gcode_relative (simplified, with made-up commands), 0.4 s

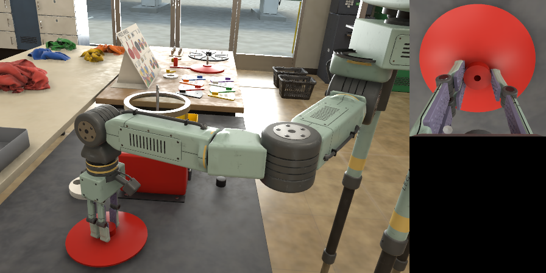R 781 192 41, 0 0 -100, -37 -93 0, 36. Base. Camera 568 794 554, 1 -91 -42, -100 -4 6

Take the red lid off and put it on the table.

G91 G1 X0.1 Y0.2 Z-1.9 A0.0 B0.0 C0.0 S56.5
